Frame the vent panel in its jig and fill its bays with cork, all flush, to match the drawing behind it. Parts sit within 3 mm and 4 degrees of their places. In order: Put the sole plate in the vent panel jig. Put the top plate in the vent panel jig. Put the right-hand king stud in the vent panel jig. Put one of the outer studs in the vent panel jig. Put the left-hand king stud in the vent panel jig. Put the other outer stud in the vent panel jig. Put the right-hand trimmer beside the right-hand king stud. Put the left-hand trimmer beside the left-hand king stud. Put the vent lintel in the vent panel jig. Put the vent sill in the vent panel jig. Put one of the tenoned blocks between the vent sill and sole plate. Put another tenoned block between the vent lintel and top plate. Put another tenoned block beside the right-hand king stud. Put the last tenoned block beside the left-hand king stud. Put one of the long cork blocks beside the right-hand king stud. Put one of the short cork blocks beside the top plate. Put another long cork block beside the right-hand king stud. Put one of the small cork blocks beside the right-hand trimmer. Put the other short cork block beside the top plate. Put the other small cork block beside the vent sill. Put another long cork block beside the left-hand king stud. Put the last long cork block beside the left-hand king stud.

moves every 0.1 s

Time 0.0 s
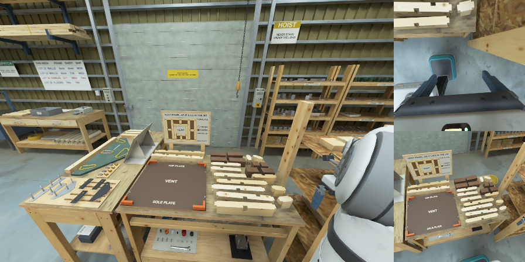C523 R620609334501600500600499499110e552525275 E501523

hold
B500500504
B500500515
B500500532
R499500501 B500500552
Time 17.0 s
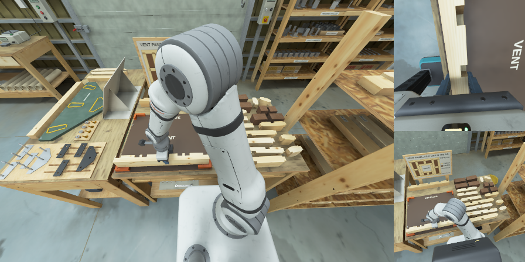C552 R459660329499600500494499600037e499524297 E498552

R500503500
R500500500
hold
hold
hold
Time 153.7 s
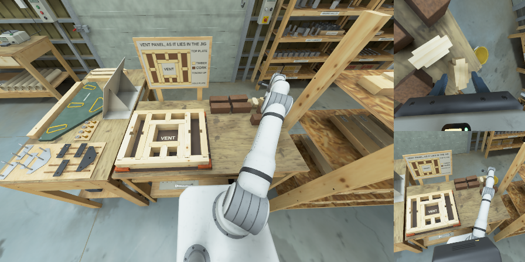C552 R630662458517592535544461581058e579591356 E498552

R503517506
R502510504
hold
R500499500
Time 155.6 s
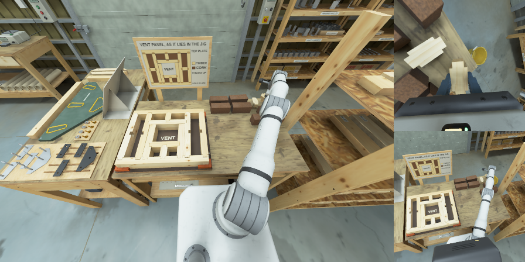C552 R631656460517592536544460580037e579593356 E498552

R485450487499499500500
R470461479497497500500
R458476472496495500500
R451490469495495500500
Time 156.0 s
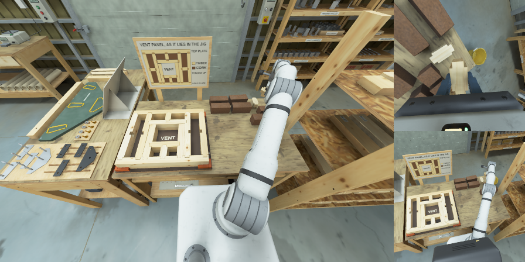C552 R622641454516593534542462582037e572568350 E498552

R449496468495494500500
R449499469494494501500
R448500469494494501500
R448500469494494501500
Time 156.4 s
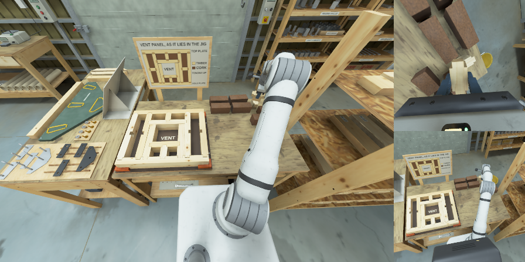C552 R600639440514595529534468588037e562550342 E498552

R448500469495494501500
R449500469495494501500
R449500469495494501500
R448500470495494501500
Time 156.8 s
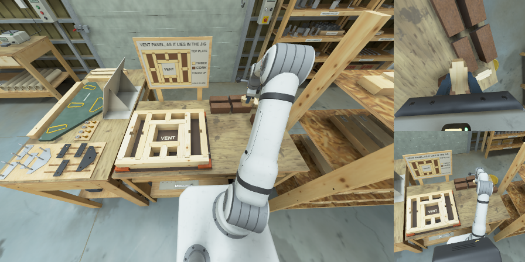C552 R579640427511597523527475593037e552539334 E498552

R448500469495494501500
R449500469495494501500
R449499470495494501500
R448499470495494502500
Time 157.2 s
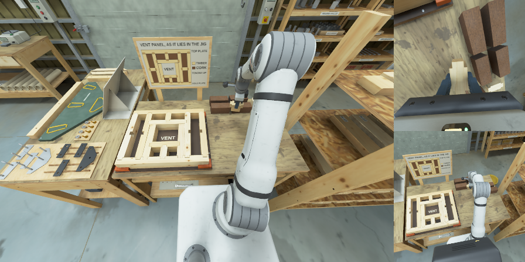C552 R558640414508598518519481596037e543532327 E498552

R448500470495494502500
R449500469495494502500
R449500470495494502500
R448499470495493502500
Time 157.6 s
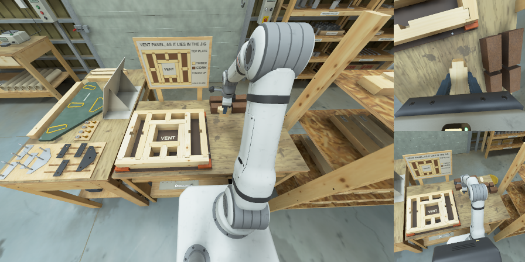C552 R537640401505599512511487599037e535527320 E498552

R448500469496493502500
R448500469496494502500
R449499469496494502500
R449500470495494502500
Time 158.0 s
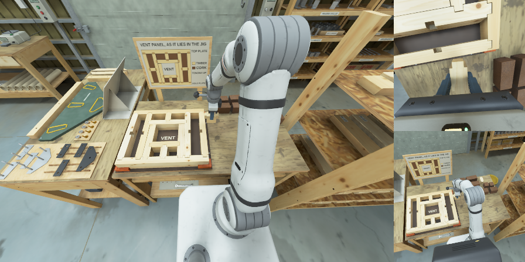C552 R517640389502600507502493600037e527524313 E498552

R450501471495494502500
R454504474496495502500
R462506478497496502500
R476509486498497502500
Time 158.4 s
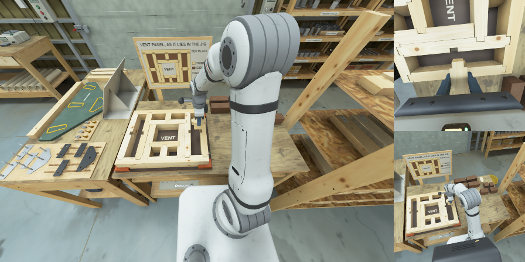C552 R500641379500600502495498600037e521523310 E498552

R488510493
R496507498
hold
hold
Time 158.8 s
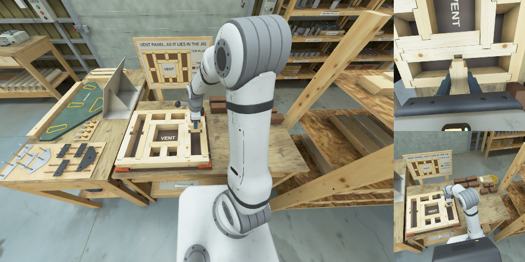C552 R495644375499600501494499600037e520523311 E498552

R500499500
hold
hold
R500504500
R500508500
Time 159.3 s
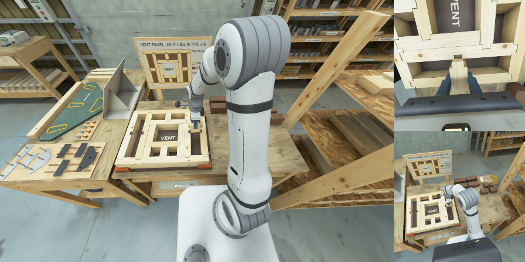C552 R495645376499600501494499600037e519523311 E498552

R500511500
R499509500
R500508500
R500507500
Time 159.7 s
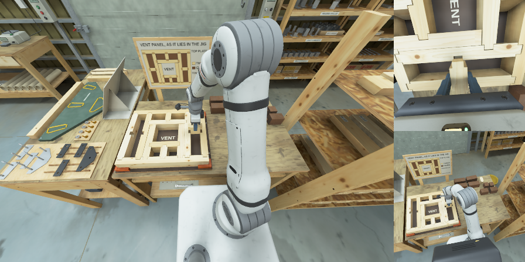C552 R495649376499600501494499600037e519525313 E498552

hold
R500501500
hold
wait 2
R500505500
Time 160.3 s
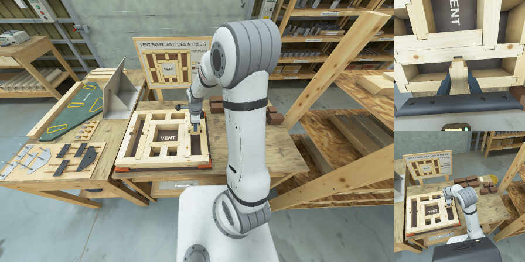C552 R495650376499600501494499600037e518525314 E498552

R500511499
R500515499
R500514500
R500513500500500501500
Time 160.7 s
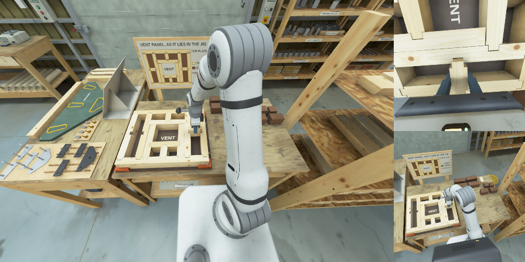C552 R495655376499600501493499600037e517527317 E498552

R501514500
R501515500
R500514500
R500512499
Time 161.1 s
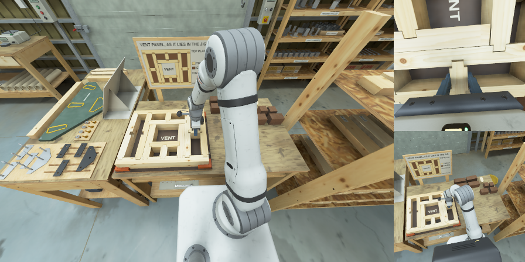C552 R495661376498600501494499600037e516530321 E498552

R500509499500500500511
R500505500
hold
hold
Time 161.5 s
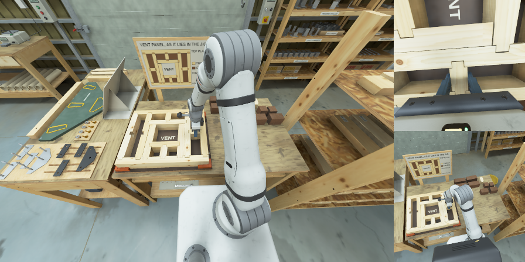C552 R495663376498600501494499600037e515531323 E498552

hold
hold
hold
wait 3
R500492500
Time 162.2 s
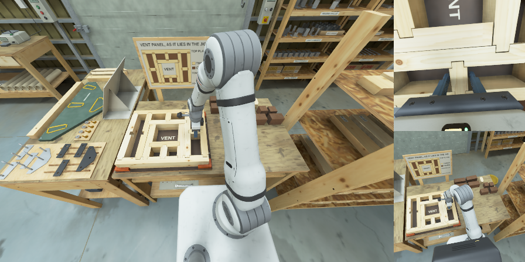C552 R495663376498600501494499600048e515531323 E498552

R500483500500500500503
R500467500
R504457502500501500500
R519463512500508499500
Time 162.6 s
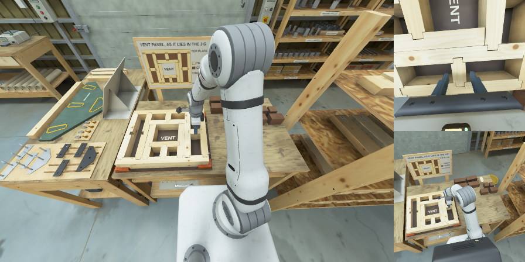C552 R495654376498600501494499600051e518526315 E498552

R536479524501515499500
R546493531501519499500
R548499533501520499500
R548502531502520499500
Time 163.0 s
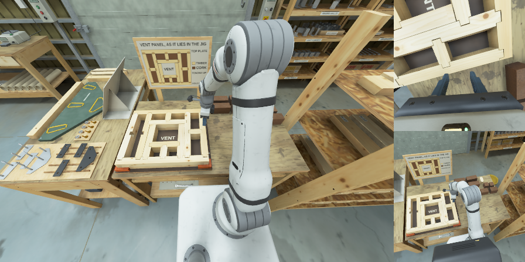C552 R512646387499600502518498598051e525526318 E498552

R549503532502520499500
R549503532502520500500
R549502532502521500500
R548502532502521500500
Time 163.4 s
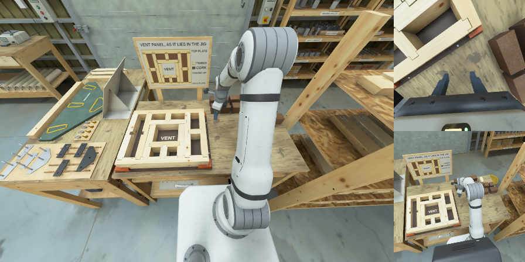C552 R531647400500600505545496589051e533530325 E498552

R548502532502520499500
R548503531503520499500
R548503532503520500500
R549502531503520500500
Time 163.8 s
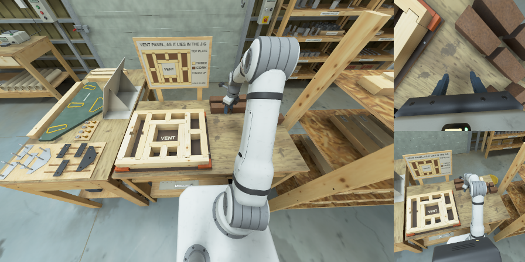C552 R551648413502600507568493573051e542537333 E498552

R549502532502520500500
R548502532503520500500
R548502532503520501500
R548502532503520501500
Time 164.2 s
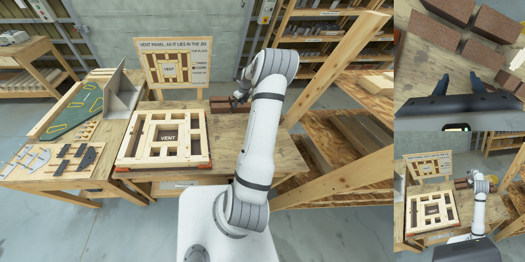C552 R570649426503599510586492551051e551546341 E498552

R549502532503520501500
R548503532503520501500
R548503531503520501500
R548503532503520501500
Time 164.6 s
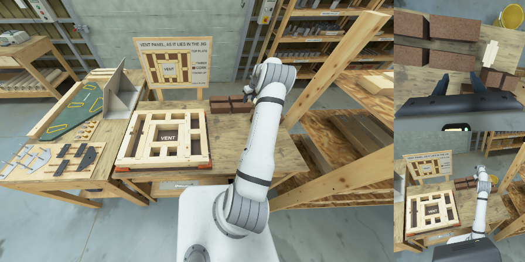C552 R590650440504599512597493524051e561560350 E498552

R547504531503519501500
R542510527503517501500
R533514522503514500500
R520515514502509500500
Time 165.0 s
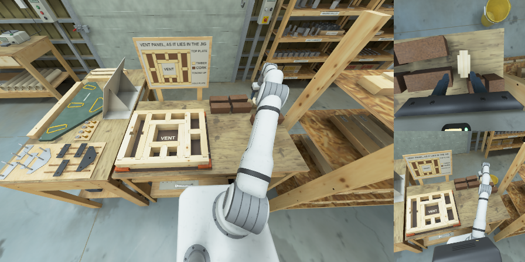C552 R606654451505599514600494500051e570581357 E498552

R509512507
R503507502501501500500
hold
hold
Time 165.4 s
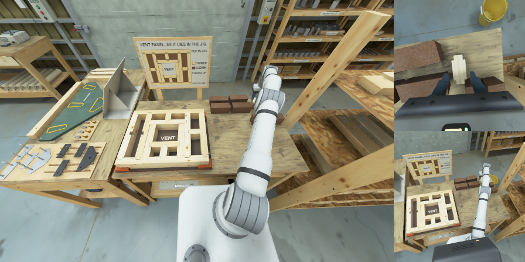C552 R609657453506599515600495496051e571587358 E498552

hold
hold
R500507500
R501514501
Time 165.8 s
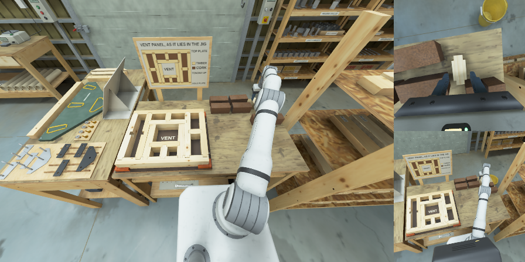C552 R609657453506599515600494496051e571587358 E498552

R501520502
R501519503
R501518502
R501515502
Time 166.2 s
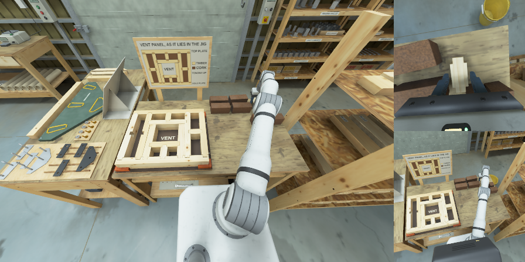C552 R609666454506599515600495497051e572593360 E498552

R501510501
hold
hold
R500499500500500500475
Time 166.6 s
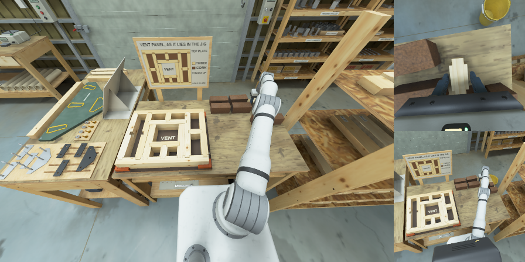C552 R610668454506599515600494496051e572595360 E498552

hold
hold
hold
hold
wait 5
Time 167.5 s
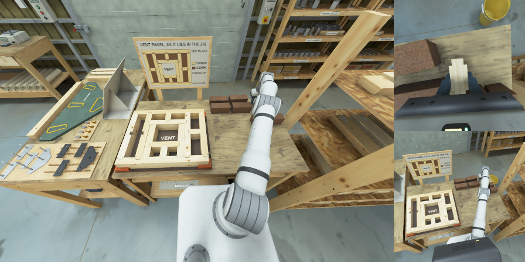C552 R610668454506599515600495496037e572595360 E498552

R500492500
R500482500
R500465500
R499453499
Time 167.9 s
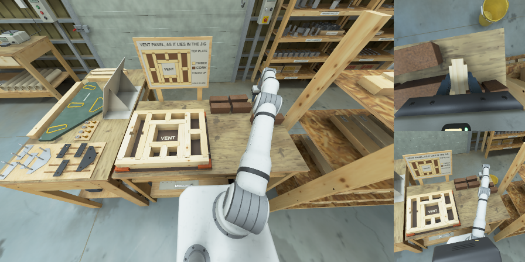C552 R610659454506599515600494496037e572593359 E498552

R492447494500498500500
R482450488499496500500
R467462482499493500500
R455477479498490500500
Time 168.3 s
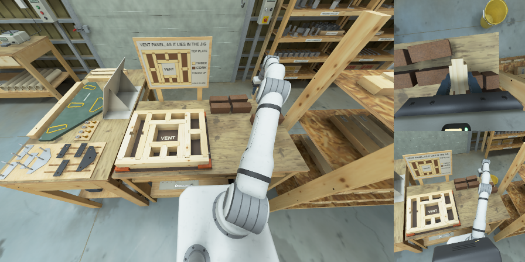C552 R603642450505599515600494502037e567574355 E498552

R447490478498488500500
R445496478498487500500
R444499478498487500500
R444499478498487500500
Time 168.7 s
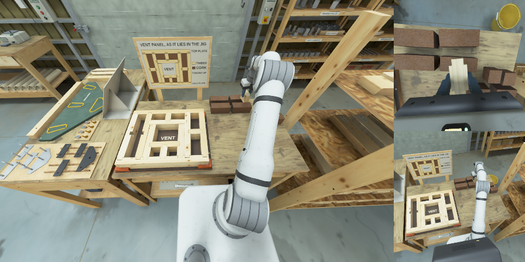C552 R578640440503599513597494521037e556555347 E498552

R444499478498487500500
R445499478498487501500
R445499478498487501500
R445499478498488501500
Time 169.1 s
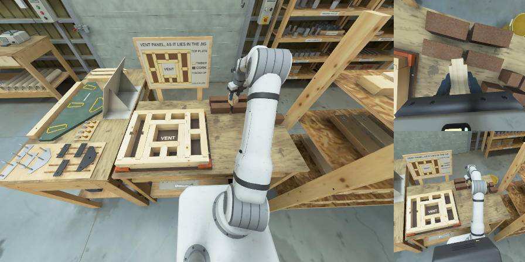C552 R559640432501599512593495537037e546545341 E498552

R444499478498487500500
R444499479499487500500
R445499479499487501500
R445499478499487501500
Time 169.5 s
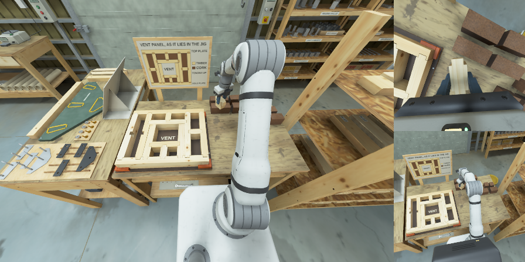C552 R533640422499600510583496555037e536538335 E498552

R445500478499487501500
R444500478499487501500
R445500479499488501500
R445499479499487501500
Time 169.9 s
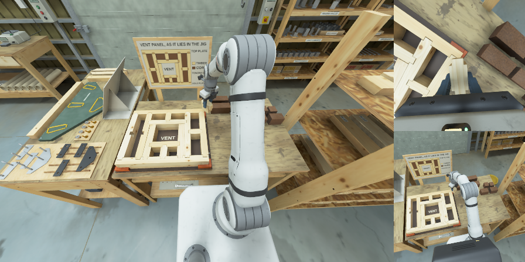C552 R511640413497600508572497569037e527534330 E498552

R445499478499487501500
R444499478499487501500
R445499478499487501500
R445500479499487501500
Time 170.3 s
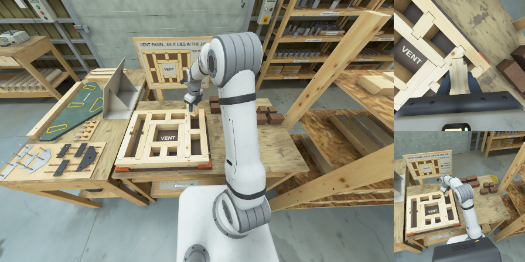C552 R489640404495600506558498581037e517533326 E498552

R445500479499487501500
R444500478500487502500
R444499478500487502500
R445499478500487502500
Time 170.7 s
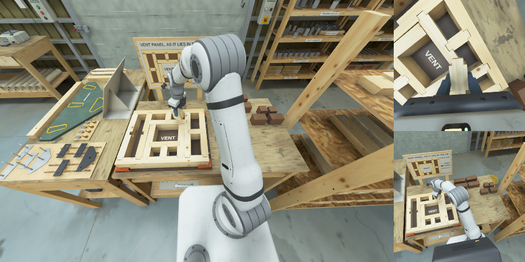C552 R466640395492600505542499591037e508533322 E498552

R445499479499487501500
R445500479499488501500
R445500479500488502500
R445500478501487502500
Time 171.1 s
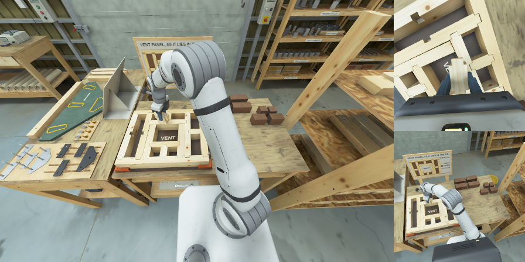C552 R444640386490599503526500597037e499535320 E498552

R445499478500487502500
R444499479500487502500
R445500479500487502500
R446501479501487502500
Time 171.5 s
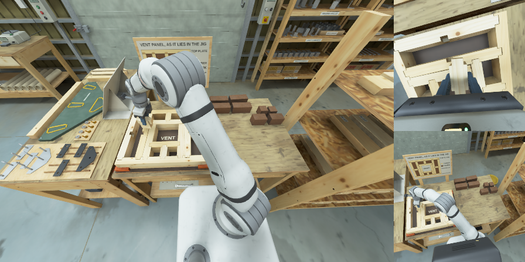C552 R424640378488599501510500600037e488539318 E498552

R452505481500489502500
R460508485500491502500
R475511491500494501500
R488510495
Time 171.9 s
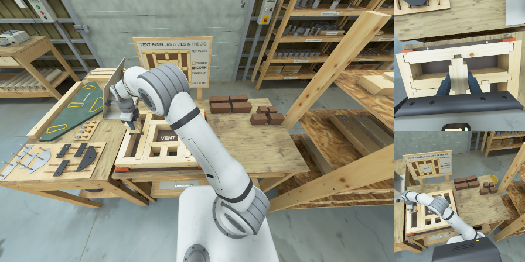C552 R407643371486599500496500600037e479545317 E498552

R497506498
hold
R500500500
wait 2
R500504499
